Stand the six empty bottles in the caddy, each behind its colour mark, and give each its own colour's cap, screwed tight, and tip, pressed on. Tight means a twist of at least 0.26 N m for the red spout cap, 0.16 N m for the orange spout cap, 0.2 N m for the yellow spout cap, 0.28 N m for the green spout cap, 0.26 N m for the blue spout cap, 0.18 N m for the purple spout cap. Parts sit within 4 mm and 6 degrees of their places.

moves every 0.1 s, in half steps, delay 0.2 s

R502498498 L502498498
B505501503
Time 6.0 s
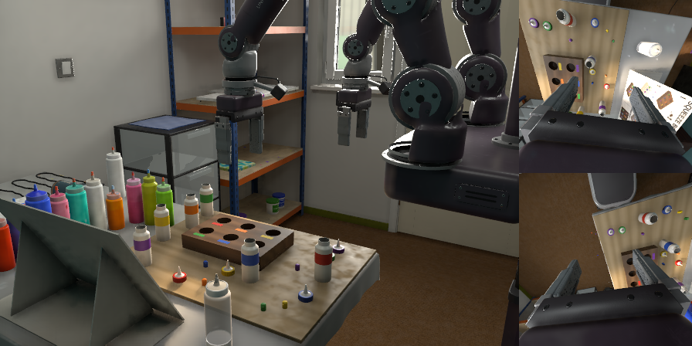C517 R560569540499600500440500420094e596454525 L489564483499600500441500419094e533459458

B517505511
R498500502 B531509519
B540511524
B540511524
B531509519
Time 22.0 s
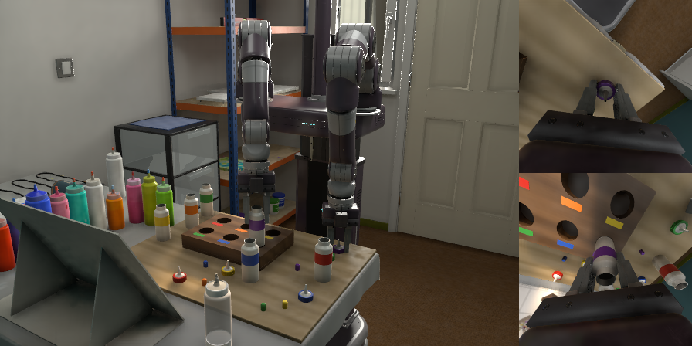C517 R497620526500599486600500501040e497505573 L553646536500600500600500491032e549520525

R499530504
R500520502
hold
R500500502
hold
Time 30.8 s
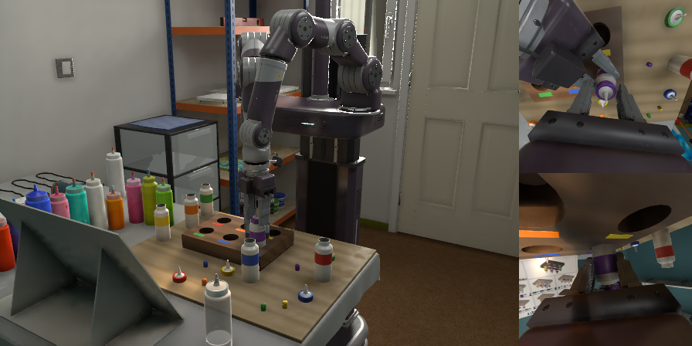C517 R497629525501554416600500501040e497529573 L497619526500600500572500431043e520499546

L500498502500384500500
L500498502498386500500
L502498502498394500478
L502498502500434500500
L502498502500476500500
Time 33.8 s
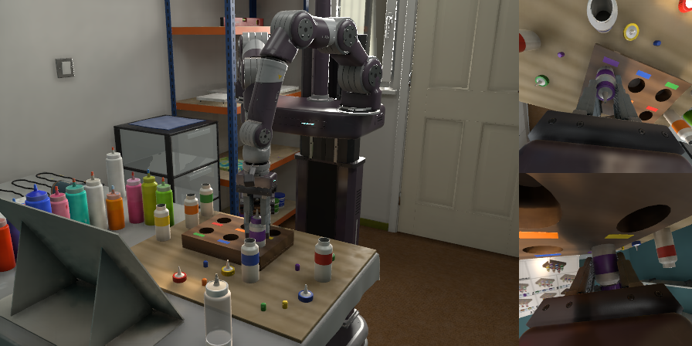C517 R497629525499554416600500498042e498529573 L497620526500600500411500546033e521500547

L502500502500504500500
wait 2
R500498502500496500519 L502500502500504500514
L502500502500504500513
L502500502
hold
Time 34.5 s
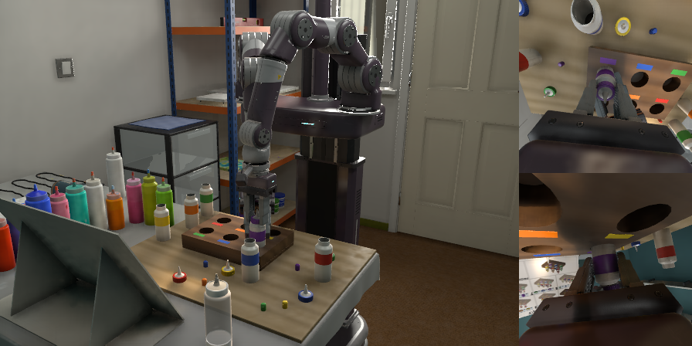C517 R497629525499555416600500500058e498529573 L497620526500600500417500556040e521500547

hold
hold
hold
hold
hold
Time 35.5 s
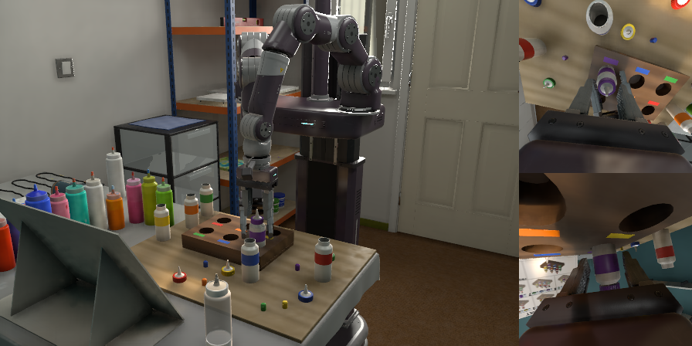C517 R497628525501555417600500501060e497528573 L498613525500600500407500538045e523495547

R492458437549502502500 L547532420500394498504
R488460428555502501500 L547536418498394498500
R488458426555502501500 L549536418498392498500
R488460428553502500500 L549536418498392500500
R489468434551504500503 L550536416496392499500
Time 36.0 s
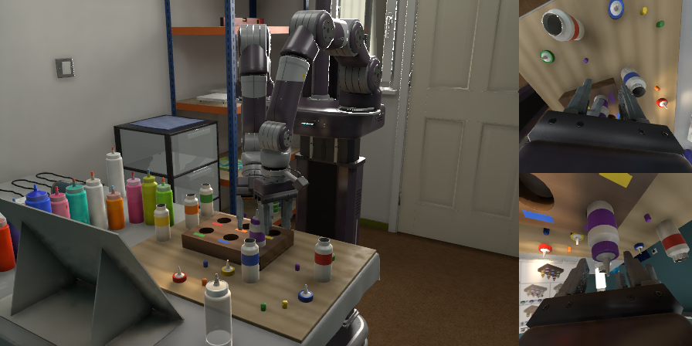C517 R495618513500582443600500500064e496507573 L510617504500600501417500444049e532501534

R491496462545502501500 L550540416498394498506
R496522489537500499496 L546542422498396498500
R499522504522500500500 L531548447498408498500
L515548476496426499497
L506530493496456499500
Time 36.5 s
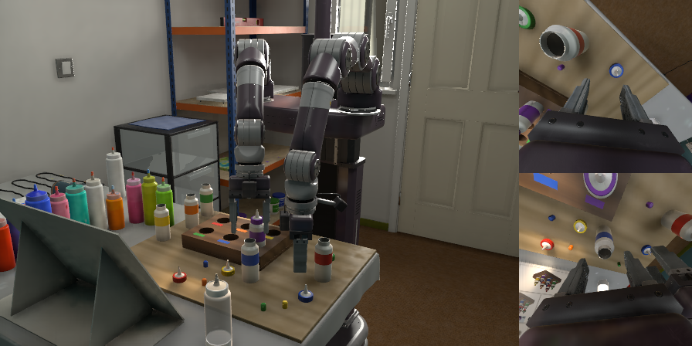C517 R493615499500599483600500498062e495519567 L523628481500600501503501400055e542518522

hold
R499500504
hold
hold
hold
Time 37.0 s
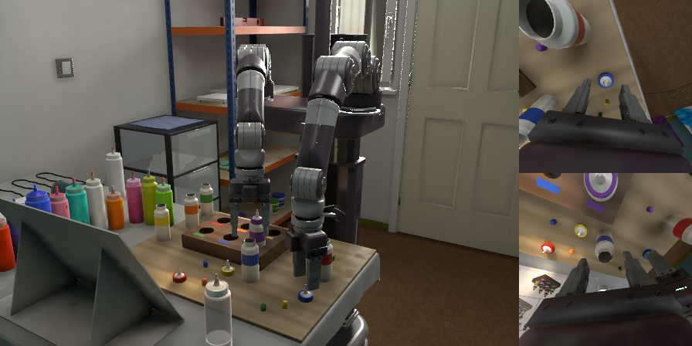C517 R493616499499599486600500498062e495522566 L525635478500600500537500407052e543525520

L499498504
hold
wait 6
R497526504500500500503 L500518502500500500503
R497552504500500500492 L502538502500500500494
R498560502 L502544502
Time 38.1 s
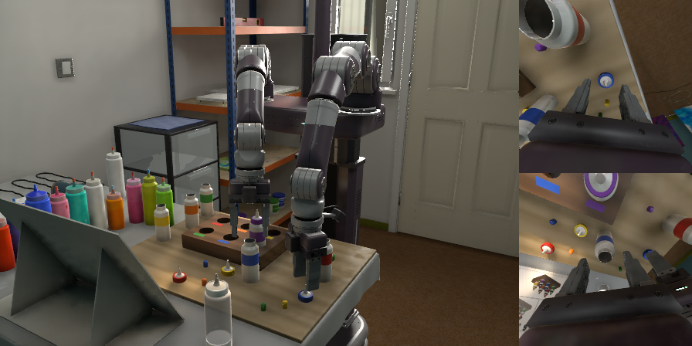C517 R493616499499599486600500498062e495522566 L525636478500600500537500407052e543525520

R500552502498500500488 L500536502498500500486
R499532504 L500522502
R499510504
L499498504
hold
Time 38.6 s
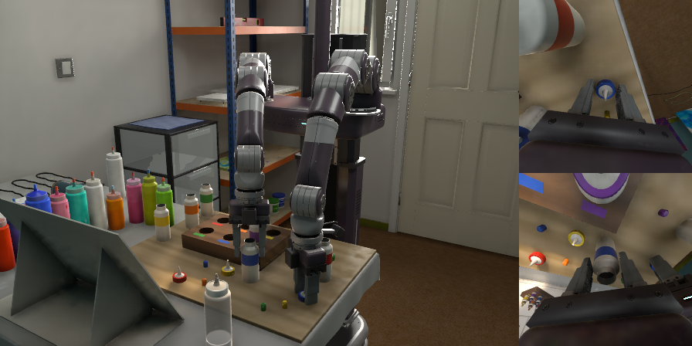C517 R493629499500599486600500498049e495535566 L525646477500600500537500407041e543535520

L500498502
R500498502500500500481 L500498502500500500480
hold
hold
hold
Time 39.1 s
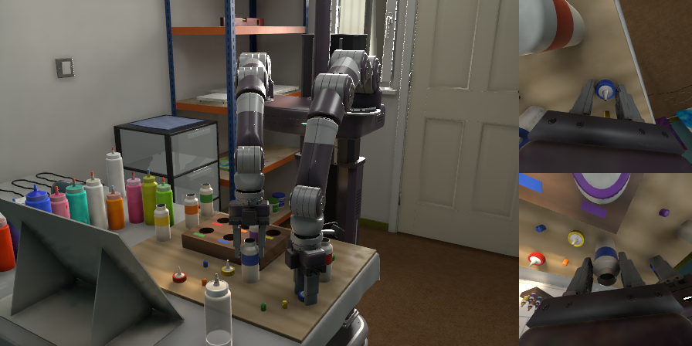C517 R493630499499599486600500498041e495535566 L525646477500600500537500407032e543535520

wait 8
R499466504 L499496504
R498430508
R493402523500502500500
R485396544502504500500 L502496502
R472412576502506498500
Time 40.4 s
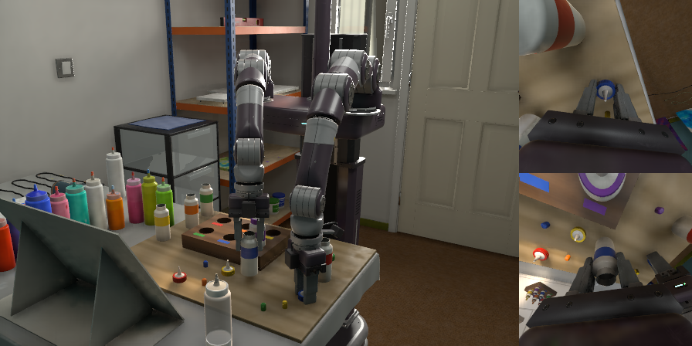C517 R492623499499599485600500498041e495527566 L525646478500600500537500407033e543535520

R461440602502510498500
R456468616502512500500
R456490618504512501500
R463518603504510501500
R471540582502510500500
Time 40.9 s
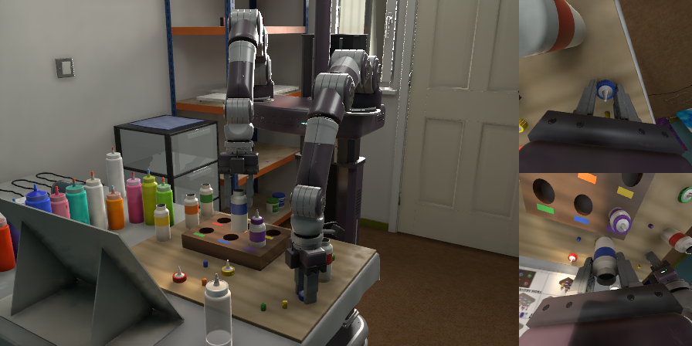C517 R485604520499599484600500491041e490496576 L525645478500600500537500407033e543535520

R484552550
R494552521
R498532508 L500498502
R499510504
hold
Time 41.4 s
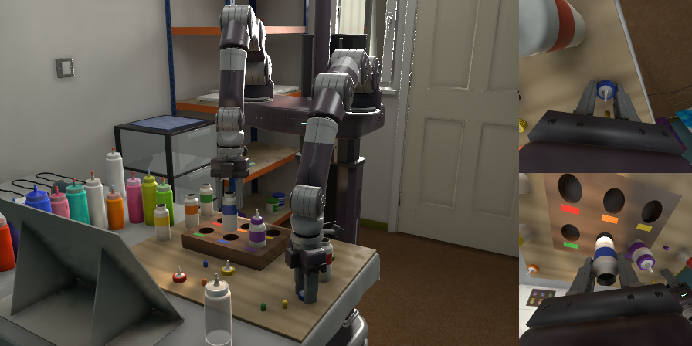C517 R479614538498599486599500484041e486496577 L525645478500600500537500407033e543535520

hold
R502506502
R502516502
R502522502
R502522502
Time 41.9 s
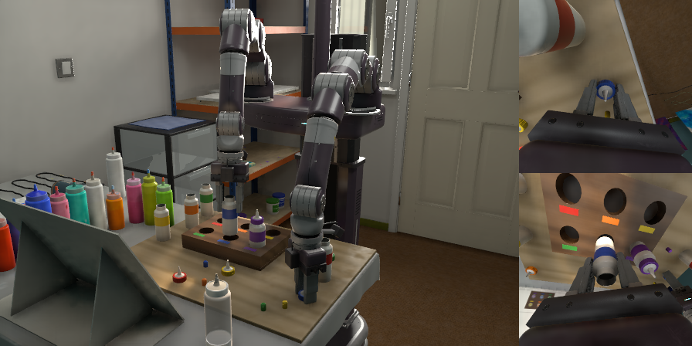C517 R479617538498599486599500484041e486498577 L525645478500600500537500407033e543535520

R500528502
R499534504
R500530502
R500520502
R501510504
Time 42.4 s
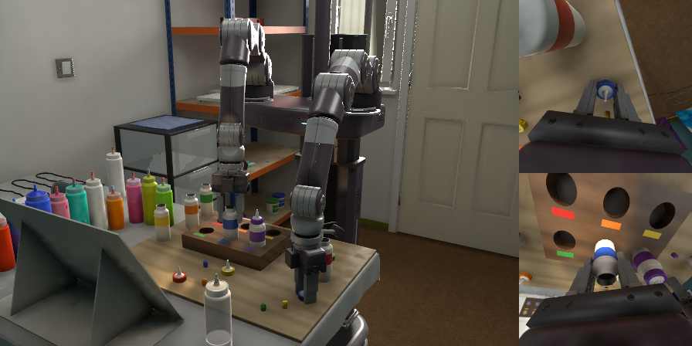C517 R479625538498599486599500484041e485505574 L525645478500600500537500407033e543535520

hold
hold
hold
R500500502500500498515
hold
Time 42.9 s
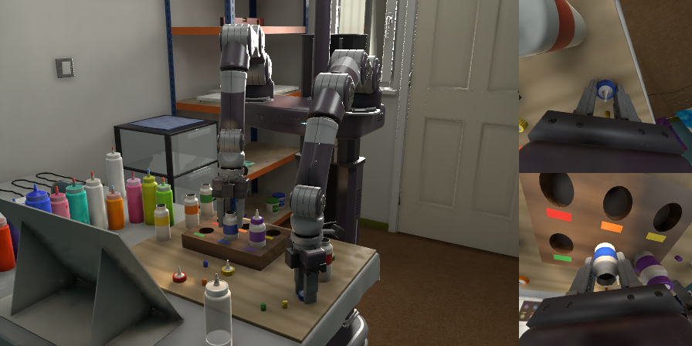C517 R479627538497599486599500484041e485507573 L525645478500600500537500407033e543535520

R500498502500500500500
hold
hold
hold
R498504500475500503500 L499466504500468500500
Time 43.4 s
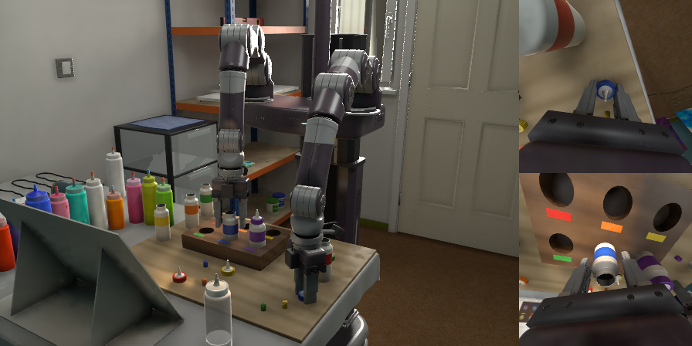C517 R479627538498599486599500484056e485507573 L525645478500600500537500407033e543535520

R496506497452500507505 L496434507500436500500
R498502500441498509500e496518501 L486412518500420500500e498462502
R498500500439494508500 L477410534500412500500
R498500500442486507500 L463418554500410500500
R502502502442480503500 L450436567502414498500
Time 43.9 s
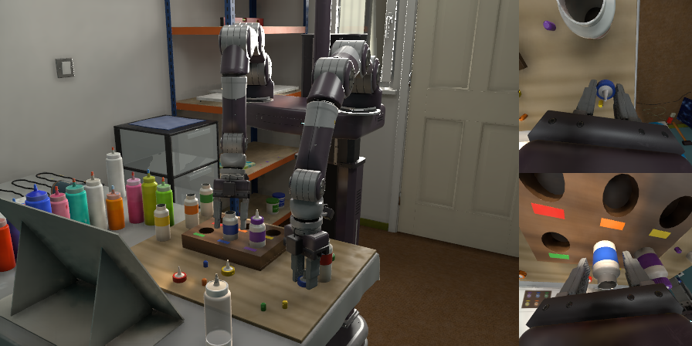C517 R479629537494591459599500485061e485509574 L524634479500600500570500428033e543525522

R504500503443478501500 L442448574502418498500
R503498505447478500500 L441456578500420500500
R503496505465486499500 L441460580500420500500
L441460580502420500500
L441460580502422500500
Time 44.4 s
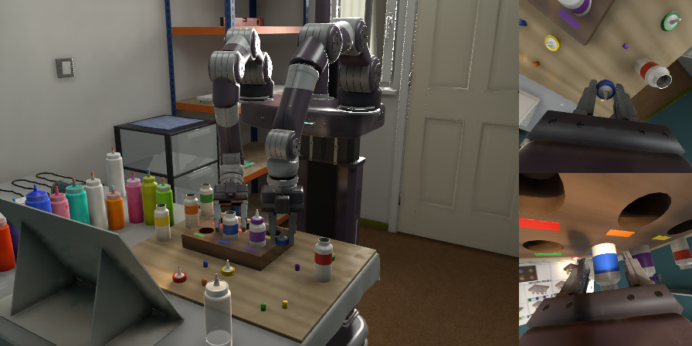C517 R479629536501559419600500502061e476527576 L511618496500600499600500500033e535506534

L441460580502422500500
L441462580502422500500
L439462580500422500500
L439462580500422500500
L441466578500424502500
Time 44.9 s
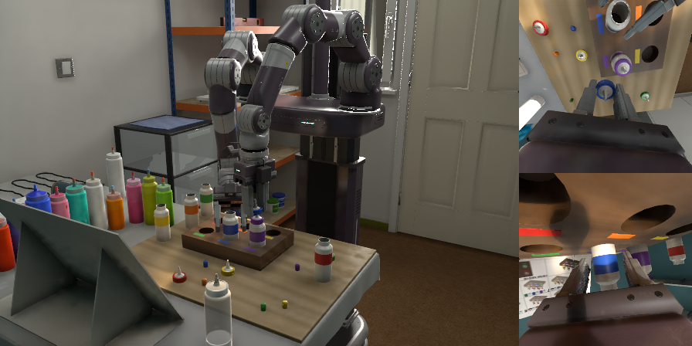C517 R479629537503554416600500504061e474530577 L495607517500600500574500568033e526496548

L449490569500422502500
L458518555502420500500
L475540532502420500500
L491546513500428502500
L499530504500456502500
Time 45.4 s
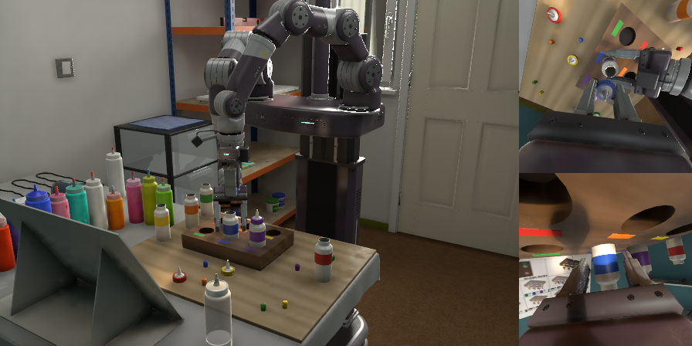C517 R479629537503554416600500504061e474530577 L480603536500600500509500600033e519493559

hold
L504498503498498500500
hold
L500498502500500500500
L500498500
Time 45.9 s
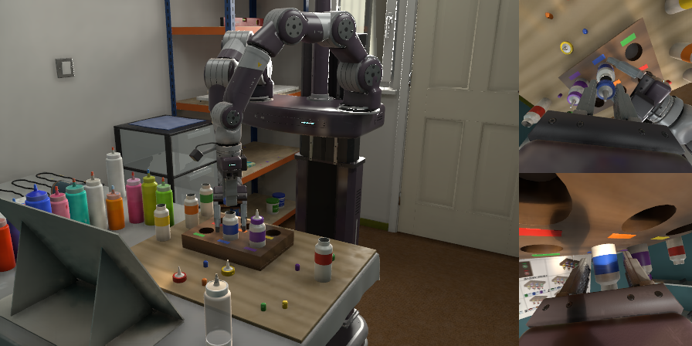C517 R479629537503554416600500504061e474530577 L479610538500600500475500597033e517498559

hold
hold
hold
R502498500 L502500500
L504500501
R502498500
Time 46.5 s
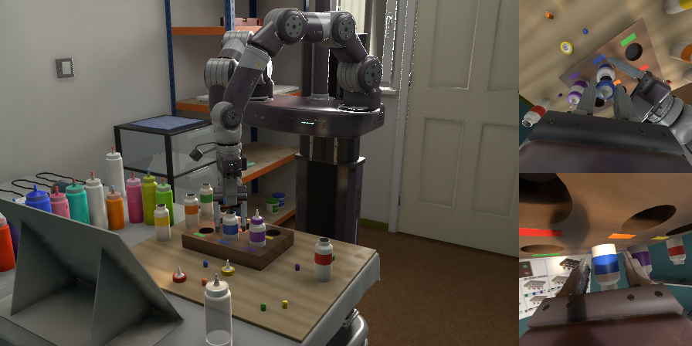C517 R479629537503554416600500504061e474530577 L479610538500600500475500597033e516498559

hold
hold
L500516502
L500532502
L500532502
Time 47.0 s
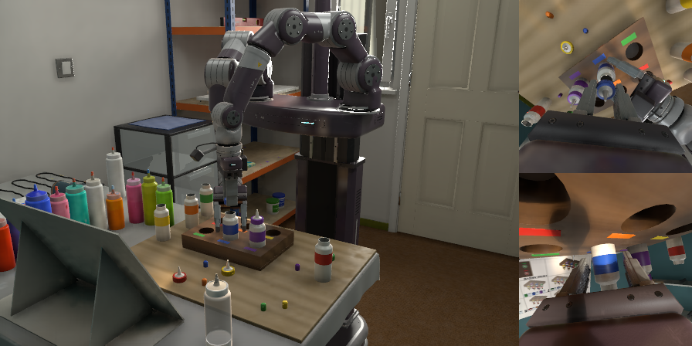C517 R479629537503554416600500504061e475530577 L479610537500600500475500597033e517498559

L502524502
L502516502
R502498502500500500468 L502512500500508502500
L502506500500548500500
L502502502500592500500
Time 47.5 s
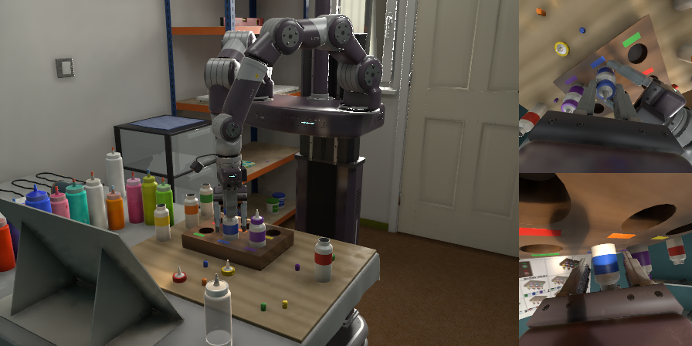C517 R479629536503554416600500504060e475530577 L479618538500600500475500597033e514504558

L502504502500614500500
L502504500500618500500
L502502500500618500500
L502502500500618500500
L502502500500618500500
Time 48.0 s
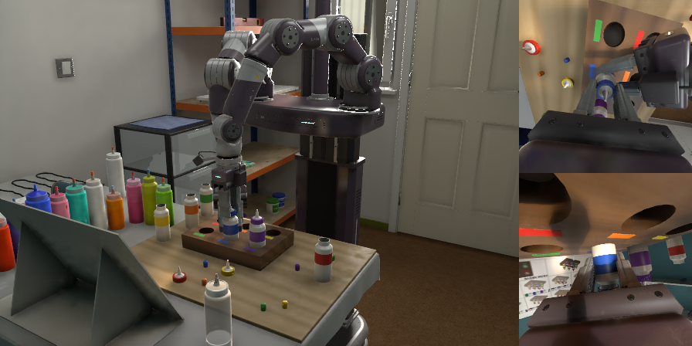C517 R479629537503554416600500504039e474530577 L479618538500600500560500580033e514504558

L502502500500618500500
L502502500500618500500
L502502502500618500500
L502502502500618500500
L502502500500618500500
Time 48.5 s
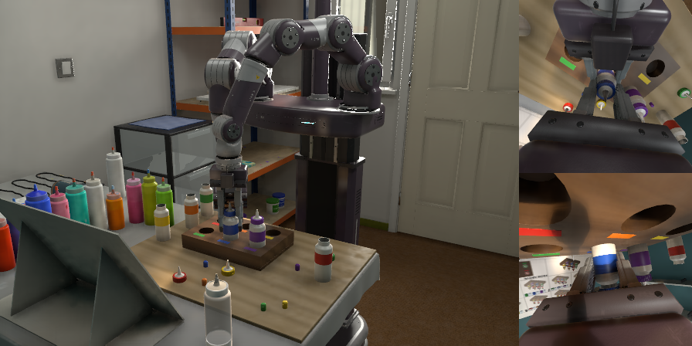C517 R479629537503554416600500504039e475530577 L479618537500600501598500481033e514504558

L502502500500618500500
L502502502500618500500
L502502502500618502500
L502502502500618502500
L502502502500618500500
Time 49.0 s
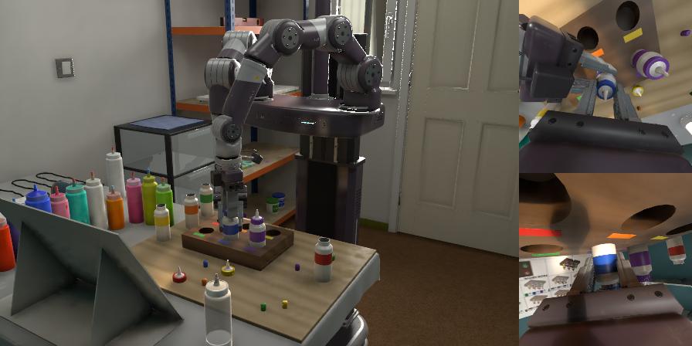C517 R479629537503554416600500504039e475530577 L479619538500600501527501404033e514505558

L502502502500618500500
L502502502500618502500
L502502502500618502500
L502502502500618502500
L502502502500618500500
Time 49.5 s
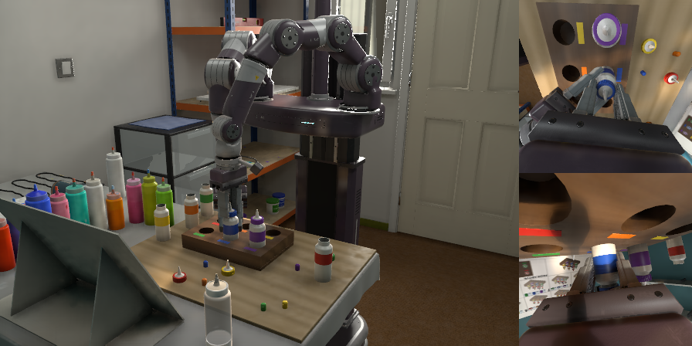C517 R479629537503554416600500504039e475530577 L479619538500600500426500433033e514505558

L502502502500620500500
L502502502502620502500
L502502502502618502500
L502502502500608500500
L502502502500568500500
